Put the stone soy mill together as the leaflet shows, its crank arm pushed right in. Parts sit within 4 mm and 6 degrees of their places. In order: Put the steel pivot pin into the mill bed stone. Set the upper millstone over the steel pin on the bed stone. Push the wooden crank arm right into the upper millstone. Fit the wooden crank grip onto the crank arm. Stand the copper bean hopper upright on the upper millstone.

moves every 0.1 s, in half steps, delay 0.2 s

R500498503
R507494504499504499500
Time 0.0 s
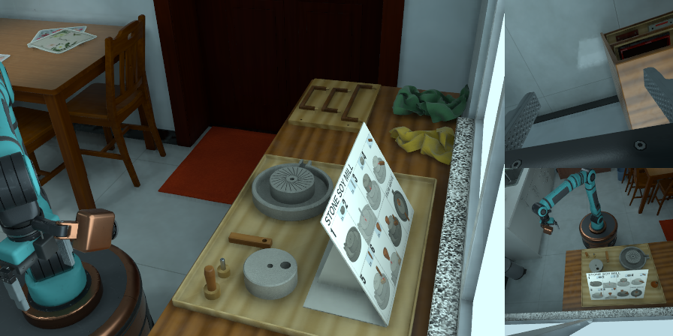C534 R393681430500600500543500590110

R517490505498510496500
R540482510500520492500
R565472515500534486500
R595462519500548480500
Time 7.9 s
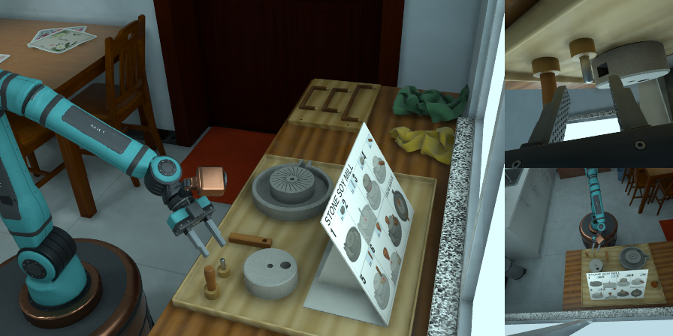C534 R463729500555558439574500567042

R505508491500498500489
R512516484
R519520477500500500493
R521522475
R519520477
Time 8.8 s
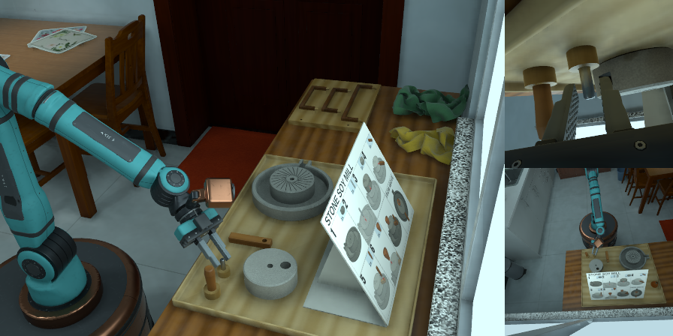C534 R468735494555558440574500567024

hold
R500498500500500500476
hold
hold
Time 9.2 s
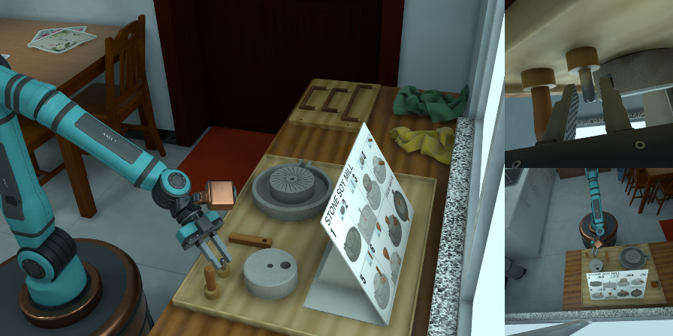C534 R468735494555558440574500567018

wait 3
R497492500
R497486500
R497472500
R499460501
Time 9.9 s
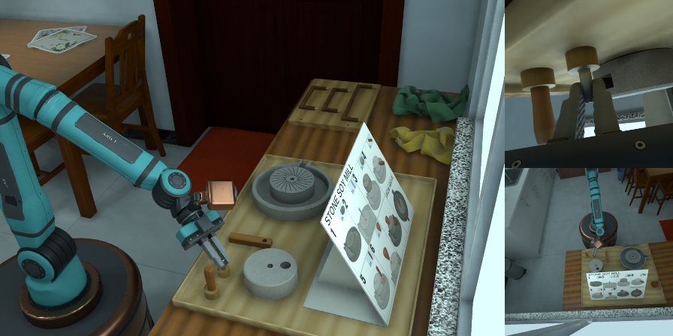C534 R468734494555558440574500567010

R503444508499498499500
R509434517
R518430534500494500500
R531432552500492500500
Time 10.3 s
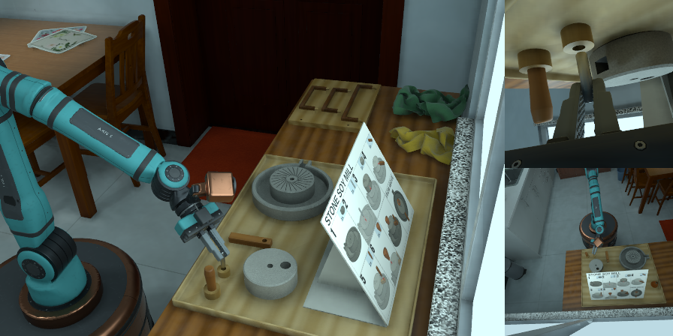C534 R469726495555558440574500568010

R543438574500490500500
R555446591501490499500
R560456602501488499500
R565464606500488500500
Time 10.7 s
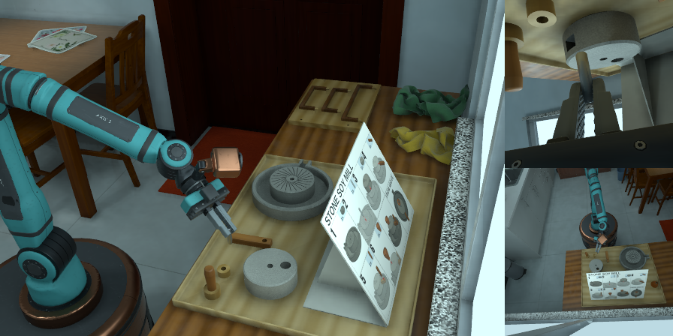C534 R476715506558558443570500571010

R565472609500486500500
R565478609500486500500
R566480610501486499500
R566482610501488499500
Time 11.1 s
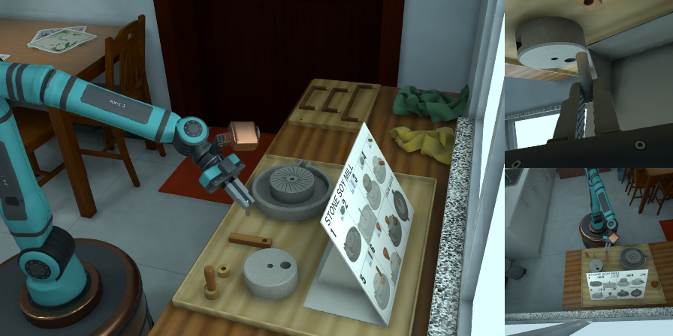C534 R488710525562558447564501576010

R566488610501488499500
R566490610500488500500
R565496609500488500500
R565502609501488499500
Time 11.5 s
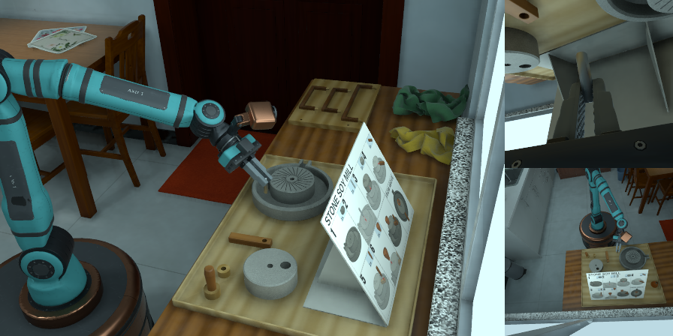C534 R500708545566558452559500581010

R560514602501488499500
R553526592501488499500
R541534570500490500500
R528538549500492500500
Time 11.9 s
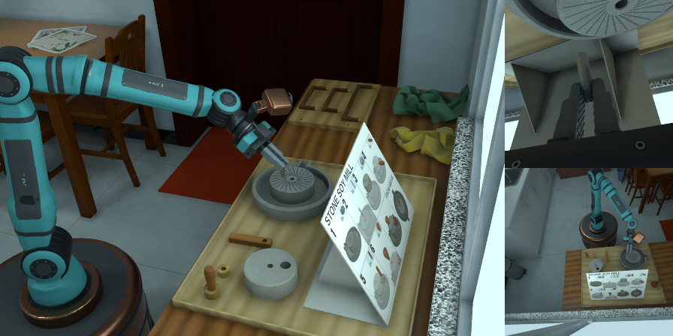C534 R512710563569558457553500585010

R515528528
R505518513
R500508503
hold
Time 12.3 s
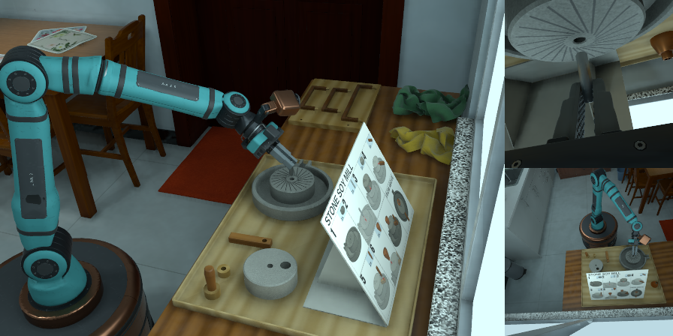C534 R516716570570558459550501586010

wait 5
R496496499
hold
hold
hold
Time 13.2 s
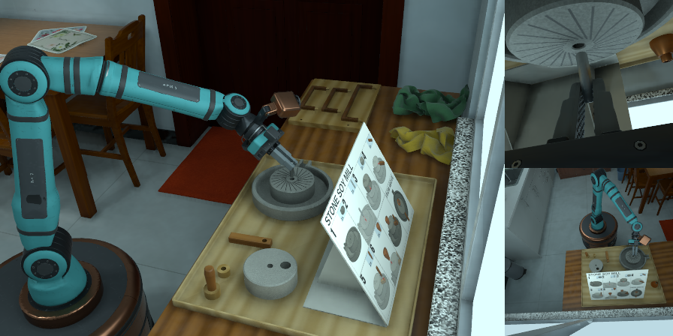C534 R516717570570558459550500587010

R497500497500500497500
R497504497
R497512497
R497518500
R497522500
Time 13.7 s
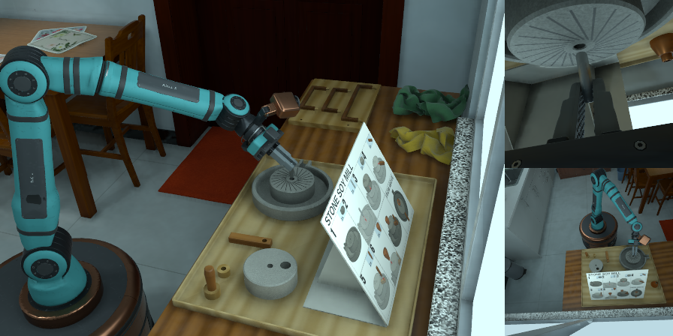C534 R516717570571557459550500587010

R497524500
R499524499
R499520499
R499514499
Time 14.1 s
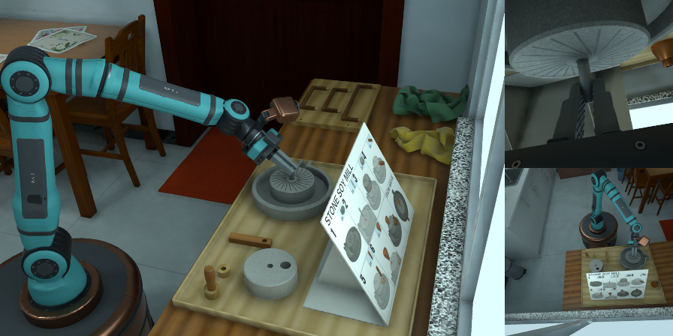C534 R516721570571557459550500587010

R496508499
hold
R497500500
hold
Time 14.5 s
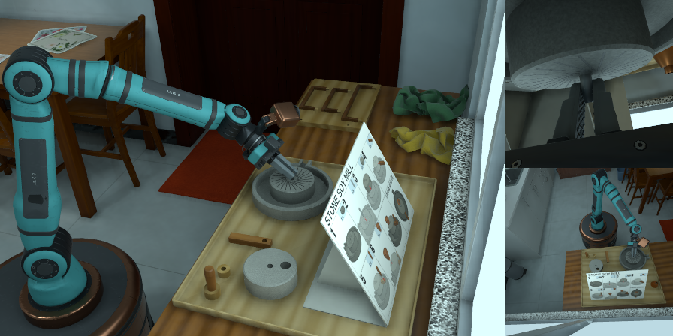C534 R516725570571557459550500587010

hold
R497498500500500500524
hold
hold
hold
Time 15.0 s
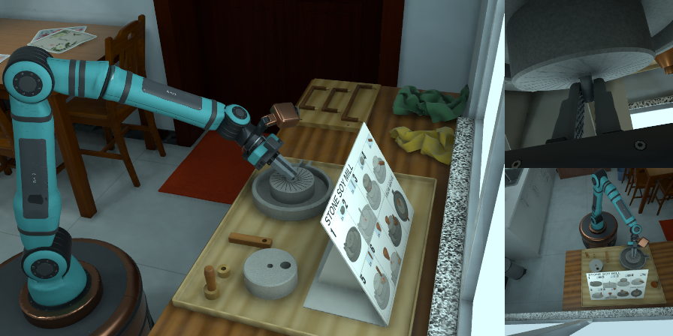C534 R516725570571557459550500587033

hold
hold
hold
hold
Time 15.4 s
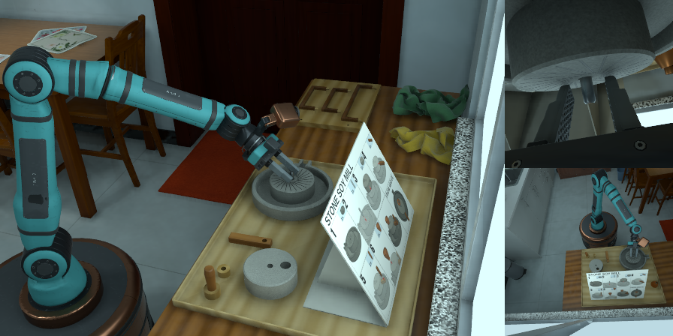C534 R516725570571557459550500587034

hold
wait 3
R493494502
R487488502
R472474501503504503500
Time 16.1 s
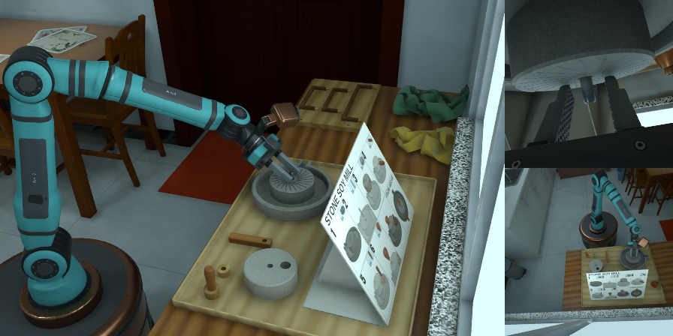C534 R515725570571557459550500587034

R459460494504510507500
R443444476510518512500
R431434456513524518506
R426434432518532522500
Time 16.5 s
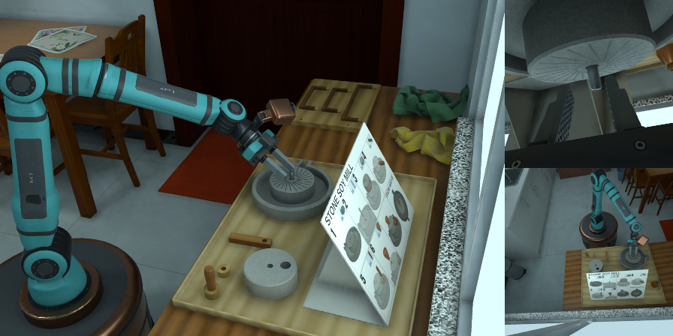C534 R509719569567561457555500584034

R427436414520536525515
R432444400523536525500
R436452390523536525513
R443464383525538523500
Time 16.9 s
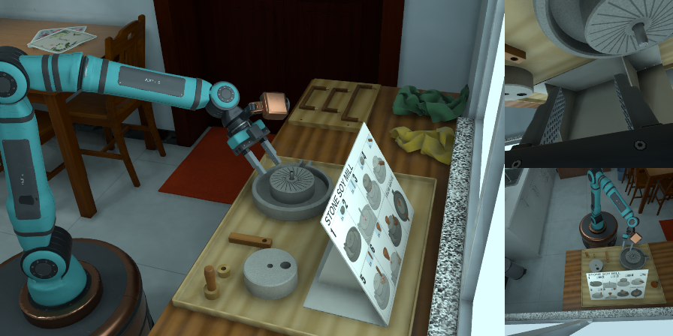C534 R497708555548574454570499571053

R453476378526538522513
R463490374527538521500
R471502373529538519513
R483516373529538516500
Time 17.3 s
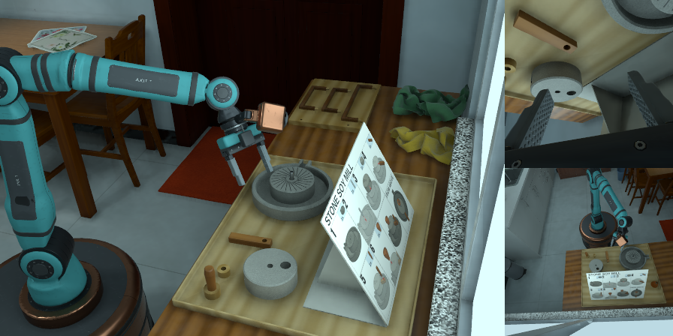C534 R488704535527587459584499554079

R493528374530538515509
R501540377530538512500
R507550382531538511500
R513558391531538508500
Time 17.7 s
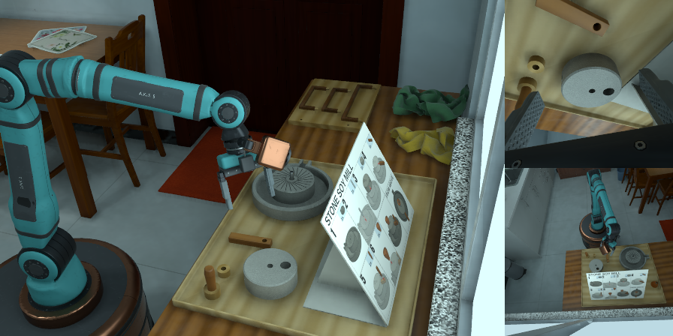C534 R486708513511595472595499532101

R516564399531536508500
R518568415528534505500
R517566430526528505500
R513550452518522501500
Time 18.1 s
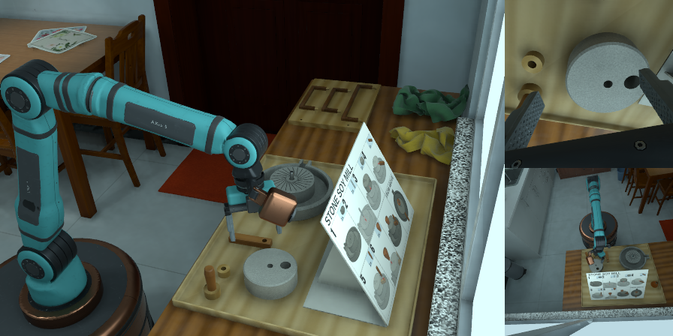C534 R489720494502600491600499510101

R508534472513514501500
R501516487
hold
hold
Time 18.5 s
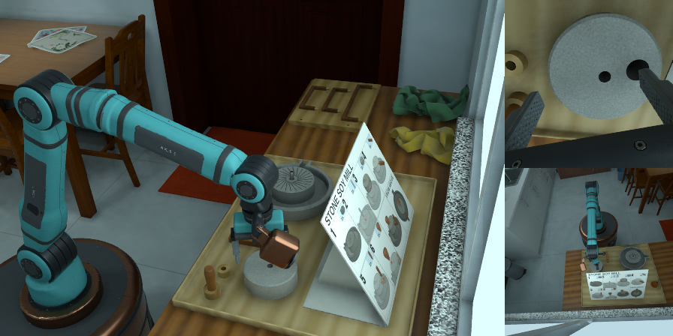C534 R491728487500600500600500499101

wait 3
R500498503
hold
R500498503
hold
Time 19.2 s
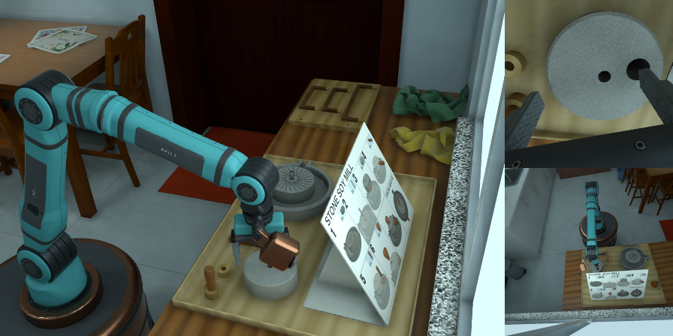C534 R491728488500600500600500499101

hold
R499506501
R497514503
R497528503
R497536503
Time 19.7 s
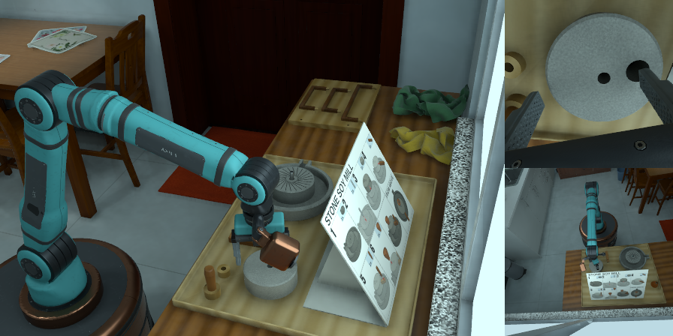C534 R491729488500600500600500499101

R499540501
R499538501
R499528501
R497518500
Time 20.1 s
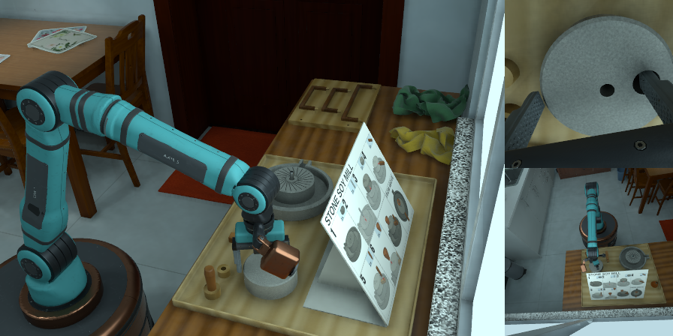C534 R491735488500600500600500499101

R497506500
hold
hold
R499496501500502500460
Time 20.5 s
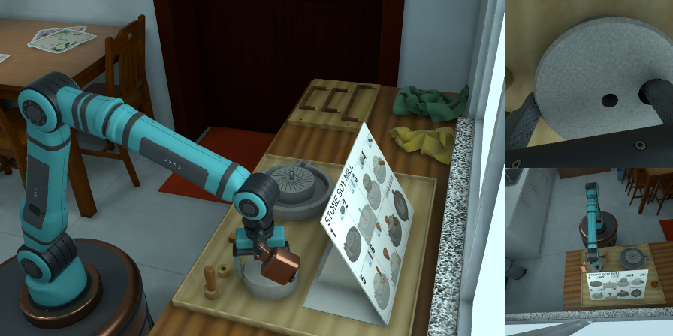C534 R491739488500600500600500499101

R499498501500502500460
R499498501500500500460
R499498501500500500490
R500498500500500500490
R500498500500500500490
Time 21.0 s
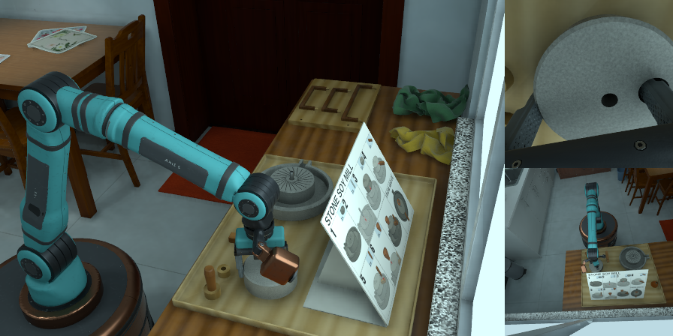C534 R491739488500600500600500499093

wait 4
R499492501
R499484501
R496468507500496500500
R495450517500490500500
R492428537500480497500
R490410557500472497500
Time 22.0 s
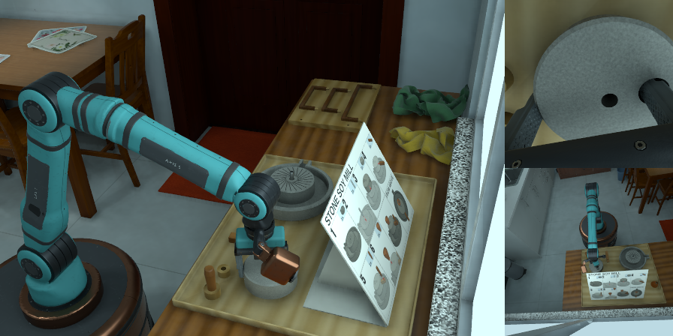C534 R491738488499600500600501499093

R488412580500464497500
R487418595500460497500
R490432609500456497500
R496438615500454497500
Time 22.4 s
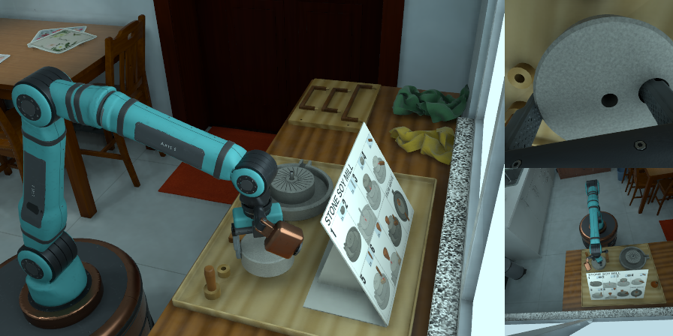C534 R489725499499600500598501518093

R504446617501452499500
R510448617501452499500
R521452617501454499500
R527456617501454499500
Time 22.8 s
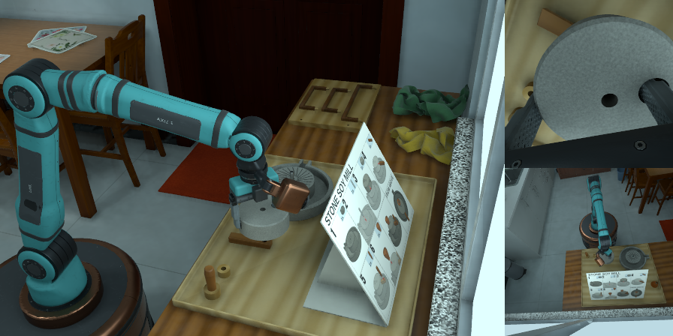C534 R489716519499600500589501546093

R538458616501454499500
R547464613503454497500
R556470609503454497500
R561478605503454497500
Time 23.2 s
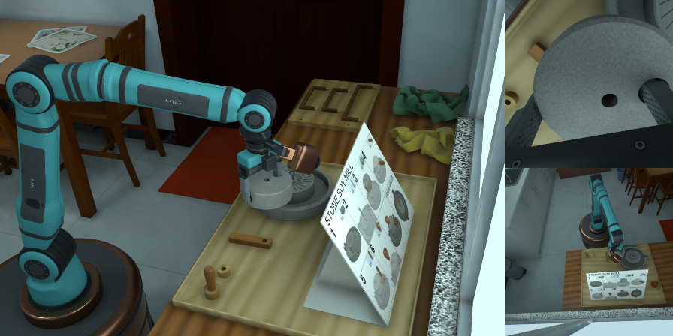C534 R495710540499600499572502570093

R562488598501456499500
R559502586501458499500
R550514567501466499500
R536518546503476500500
